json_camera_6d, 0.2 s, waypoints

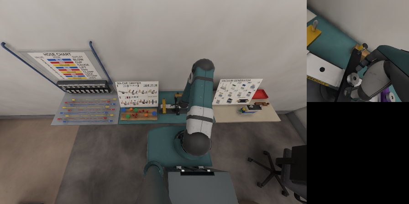R 248 26 1051, -1 53 85, 21 -83 52, 30, tips 15 16 124, 15 78 126, 6 44 74. Head 0 62. Camera 1037, 0 -47 -88
{"arm": {"position": [0.248, 0.026, 1.051], "rotation": [-0.978, -0.184, 0.100, 0.209, -0.829, 0.518], "gripper": 0.030, "thumb": [0.015, 0.016, 0.124], "index": [0.015, 0.078, 0.126], "middle": [0.006, 0.044, 0.074]}, "head": [0.001, 1.083]}

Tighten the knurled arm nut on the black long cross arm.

{"arm": {"position": [0.247, 0.027, 1.054], "rotation": [-0.978, -0.186, 0.096, 0.209, -0.860, 0.465], "gripper": 0.030, "thumb": [0.015, 0.015, 0.124], "index": [0.015, 0.079, 0.126], "middle": [0.006, 0.044, 0.074]}, "head": [0.005, 1.077]}
